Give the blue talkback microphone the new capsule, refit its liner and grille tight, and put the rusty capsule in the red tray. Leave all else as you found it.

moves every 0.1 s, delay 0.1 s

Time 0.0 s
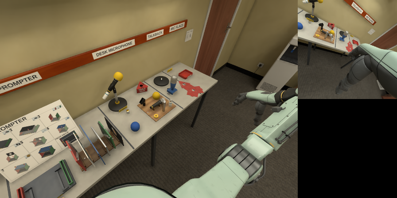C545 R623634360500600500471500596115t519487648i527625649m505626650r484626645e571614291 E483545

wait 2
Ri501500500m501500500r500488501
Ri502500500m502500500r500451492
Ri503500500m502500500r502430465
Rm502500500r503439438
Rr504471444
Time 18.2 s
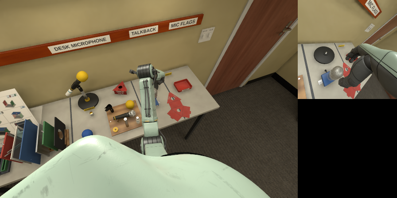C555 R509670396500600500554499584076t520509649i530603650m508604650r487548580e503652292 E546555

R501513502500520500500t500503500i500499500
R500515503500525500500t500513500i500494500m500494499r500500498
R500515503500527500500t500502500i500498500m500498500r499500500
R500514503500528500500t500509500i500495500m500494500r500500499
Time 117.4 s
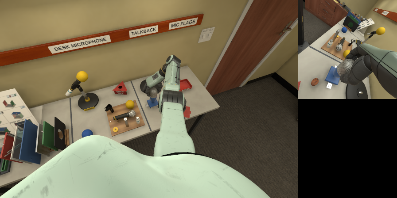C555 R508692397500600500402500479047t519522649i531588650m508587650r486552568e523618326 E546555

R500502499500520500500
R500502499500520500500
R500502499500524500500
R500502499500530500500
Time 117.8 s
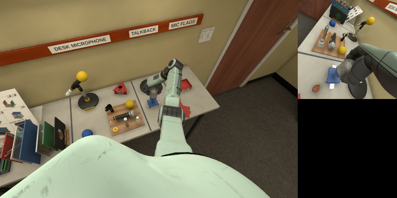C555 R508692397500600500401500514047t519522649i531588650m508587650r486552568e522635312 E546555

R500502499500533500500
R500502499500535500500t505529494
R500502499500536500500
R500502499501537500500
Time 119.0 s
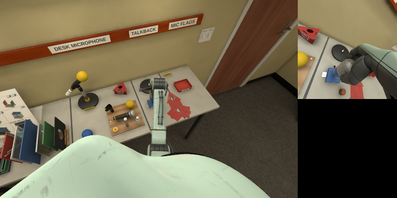C555 R509692397500600500506500600047t520522649i531588650m508587650r486552568e509656284 E546555

R499502500500533500500
R498502500500533499500
R498502500500534499500
R498502500500536500500
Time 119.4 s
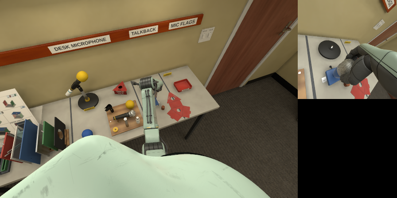C555 R508692397500600500559500581047t520522649i531588650m508587650r486552568e502654288 E546555

R499502500500537500500
R499502501500538500500
R499502501500540499500
R499502501500538499500
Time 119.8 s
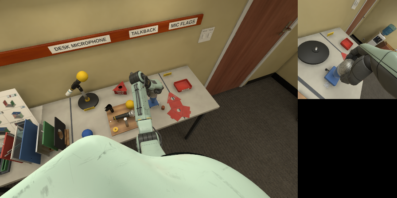C555 R508692397500600501590500543047t519521649i531588650m508587650r486552568e498648297 E546555

R499502502500535500500
R499501502500534500500
R499502502499529500500
R500502502499522500500
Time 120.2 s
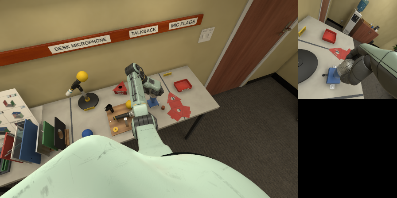C555 R508692397501600501599500483047t519522649i531588650m508587650r486552568e493632315 E546555

R500501502500519500500
R500502502500518500500
R500502502500518500500
R500502502500517500500
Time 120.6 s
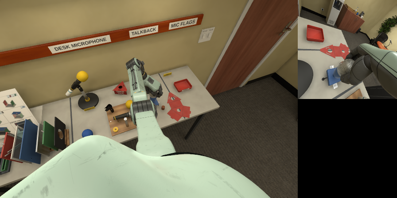C555 R508692397501600500590499456047t519522649i531588650m508587650r486552568e493621325 E546555

R500501501500512500500
hold
hold
Rt504525495i498486497m500488497
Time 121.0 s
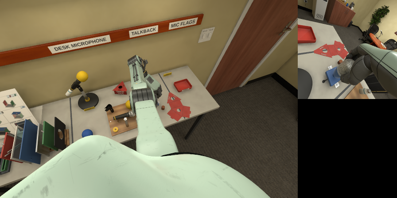C555 R508692397501600500583499444047t519522649i531588650m508587650r486552568e493615328 E546555

R501500502500499500500t502510499i499494499m500495499
R501500502500498500500t499500500i500501500m500501500
R501500501500498500500t500499500
R500500501i500501500
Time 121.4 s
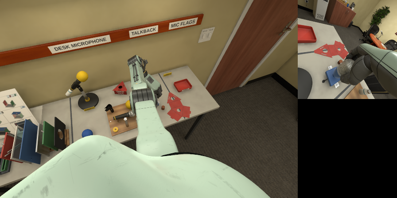C555 R508692397501600500583499445049t519521649i531589650m507588650r486552568e494616328 E546555

R500500501500497500500t501500500m500501500
R500500501501490500500t501498500i500502500m500502500
R500500500500484500500t501495500i500506500m500506500r500499502
R500500499500481500500t500493500i500509500m501509499r500497507
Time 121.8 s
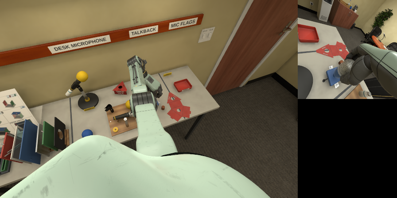C555 R508692397500600500589500455053t519519649i531591650m507591650r486552568e493623322 E546555

R500500500500480500500t500496500i500506500m501507499r501497508
R500501499500479500500i500502500m501503500r501498508
R500501499500474500500r500499505
R500501499500469500500m500499500r500500503
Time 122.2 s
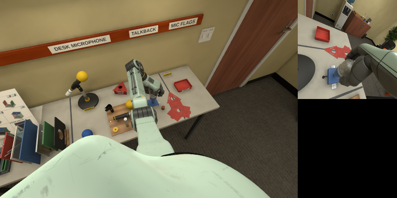C555 R508692397500600500599500486066t519514649i531598650m508599650r487549577e494636311 E546555

R500500500501467500500r500500502
R501500500501465500500t500501500
R501501499500462500500
R500501499500462500500
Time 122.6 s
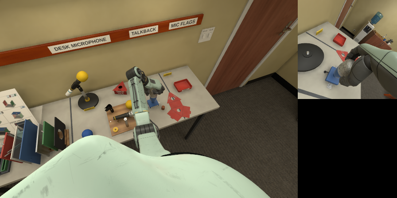C555 R508692397500600500592500539065t519514649i531598650m508598650r487548579e498649296 E546555

R500501500501463500500
R501500500501464500500
R500500500500466500500
R500501500500468501500
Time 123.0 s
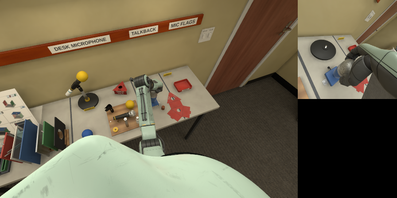C555 R508692397501600500557499582064t519515649i531598650m508598650r487548580e504655286 E546555

R500501500500468501500
R500501500500468501500
R500500501500468501500
R500500500500469501500
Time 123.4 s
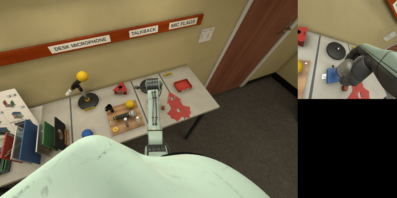C555 R508692397501600500510500599064t519515649i531598650m508598650r487548580e509656283 E546555

R501500500500469501500
R501500501500468501500
R500501501499467501500
R500501500499467501500
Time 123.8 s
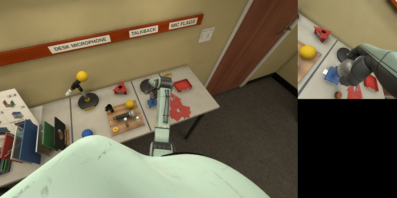C555 R508692397501600501461500592064t519515649i531598650m508598650r487548580e514653289 E546555

R500500500499466501500
R500500500499464500500
R500500500499464500500
R500500500499465501500
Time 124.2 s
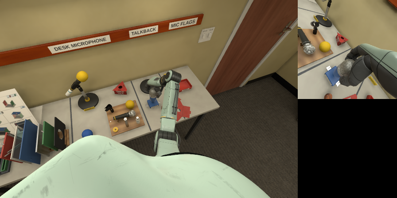C555 R508692397501600501424500565064t519515649i531598650m508598650r487548580e518648297 E546555

R500499500499466501500
R500499500499467500500
R500499500499472500500
R500499500499478500500
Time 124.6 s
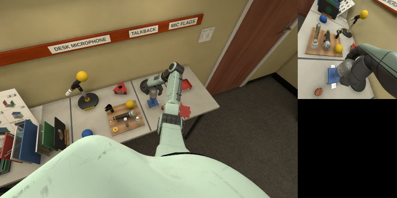C555 R508692397500600501401500517064t519515649i531598650m508598650r487548580e522635312 E546555

R500500499499481500500
R500500500500481500500
R500499500500482500500
R500499500500489499500
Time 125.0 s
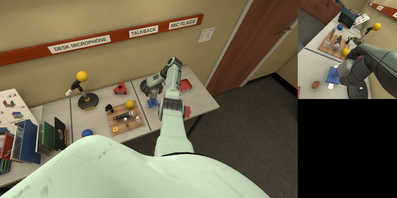C555 R508692397500600500401500484064t519515649i531598650m508598650r487548580e523622323 E546555

R500499500500496499500
hold
hold
R501500500499502501500t500501500i500498500m500498500
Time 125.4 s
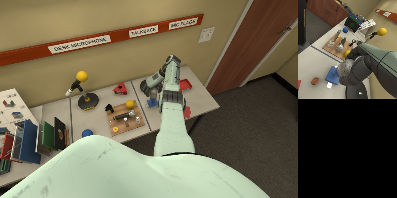C555 R508692397501600500403501474064t519515649i531598650m508598650r487548580e522617327 E546555

Rt500505500i500495500m500495500
R500500500500502500500
R500500500500502500500t500505500i500495500m500495500
R500500499500502500500t500504500i500494500m500495500
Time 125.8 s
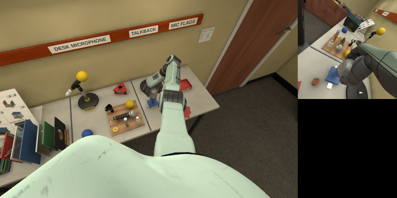C555 R508692397500600500403500476057t519518649i531594650m508594650r487548580e523617326 E546555

R500500500500503500500t500504500i500494500m500495500
R500501500500510500500t500504500i500494500m500499500
R501500500500518500500t501506499i499497499m500498499
R501500499500521500500t502516497i498492498m500493498r500500497
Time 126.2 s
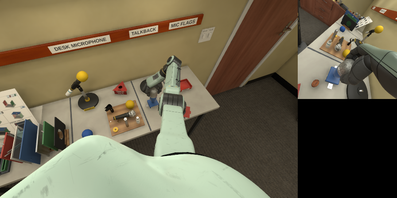C555 R508692397500600499401500488050t519520649i532589651m508590650r487548580e523625321 E546555

R500500500500521500500t503526494i498487497m499488496r500500496
R500500500501523500500t503527494i498485497m499487497
R500500500501528500500t503528494i498484497m500486497r500500497
R500500500500533500500r500500497
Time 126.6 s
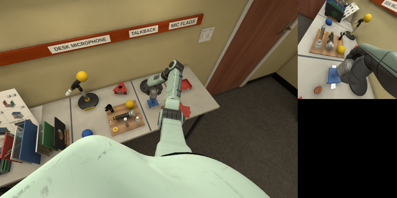C555 R508692397500600500402500518047t520523648i531589650m508589649r487548576e522635312 E546555

R500500500500535500500r500500497
R500500500500536500500t502528493r500500497
R500500500500536500500r500501497
R500500500500535499500
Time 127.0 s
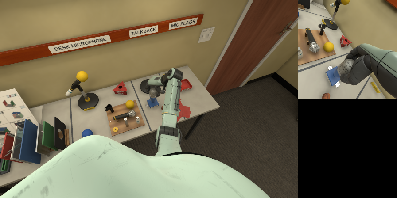C555 R508692397500600499430500571047t520522649i531589650m508589650r487549572e518650294 E546555

R500500500500534499500r500501497
R500500500500533500500
R500500500500533500500
R500500500500532499500r500502499
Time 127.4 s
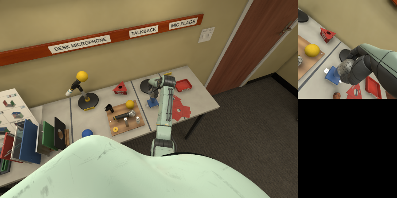C555 R508692397499600499469500595047t520522649i531588650m508588650r487550569e514654287 E546555

R500500500500532499500
R500500500500532500500
R500500500500532500500
R500500500500531499500
